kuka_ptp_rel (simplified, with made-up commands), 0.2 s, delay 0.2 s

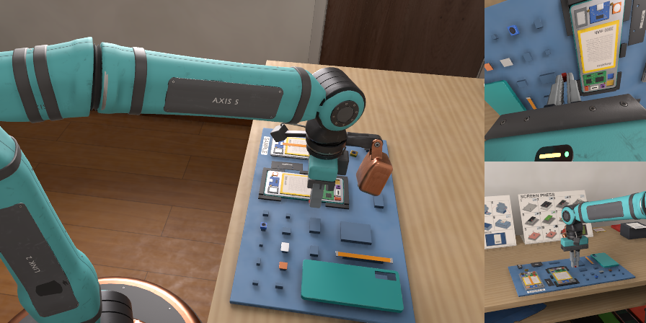R joints -23 -13 117 0 76 25, 480 176 46, 0 -1 -100, 3 100 -1, 8. Camera 400 -477 666, -8 77 -64, 99 11 2

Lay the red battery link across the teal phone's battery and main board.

PTP_REL {A1 -0.42, A2 0.44, A3 -0.03, A4 -0.01, A5 -0.42, A6 0.42}
GRIP(6.5)
